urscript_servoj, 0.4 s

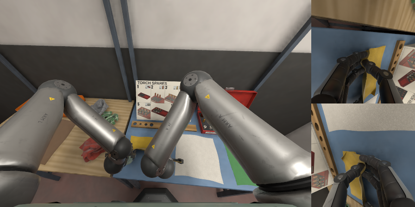R joints 97 -14 -131 129 -79 -37 61, 358 -40 32, 50 -4 -87, -86 6 -50, 0, tips 0 -6 146, 23 0 145, 0 11 149, -23 -1 146. L joints 91 20 -133 139 -74 -58 26, 373 148 31, 50 -3 -86, 86 -7 50, 0, tips 0 6 146, 23 1 146, 0 -11 149, -23 0 146. Torso joints 792. Base. Head 0 45. Camera 136 1 671, 70 0 -71, 0 -100 0
servoj([1.6872, -0.2455, -2.2801, 2.2477, -1.3779, -0.6481, 1.0695]) # right
rq_move(255) # right
set_thumb([0.000, -0.006, 0.146]) # right
set_index([0.023, 0.000, 0.145]) # right
set_middle([0.000, 0.011, 0.149]) # right
set_ring([-0.023, -0.001, 0.146]) # right
servoj([1.5856, 0.3480, -2.3132, 2.4207, -1.2886, -1.0163, 0.4611]) # left
rq_move(255) # left
set_thumb([0.000, 0.006, 0.146]) # left
set_index([0.023, 0.001, 0.146]) # left
set_middle([0.000, -0.011, 0.149]) # left
set_ring([-0.023, 0.000, 0.146]) # left
set_torso([0.792])
set_base([0.000, 0.000, 0.0000])
set_head([0.0002, 0.7854])

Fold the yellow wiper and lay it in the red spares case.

servoj([1.6929, -0.2297, -2.2657, 2.2516, -1.3648, -0.6318, 1.0434]) # right
set_thumb([0.000, -0.009, 0.144]) # right
set_index([0.023, 0.011, 0.147]) # right
set_middle([0.000, 0.011, 0.147]) # right
set_ring([-0.023, 0.010, 0.147]) # right
servoj([1.5934, 0.3528, -2.3029, 2.4232, -1.2848, -0.9842, 0.4473]) # left
set_thumb([0.000, 0.009, 0.144]) # left
set_index([0.023, -0.011, 0.147]) # left
set_middle([0.000, -0.011, 0.147]) # left
set_ring([-0.023, -0.011, 0.147]) # left
set_base([0.000, 0.000, -0.0005])
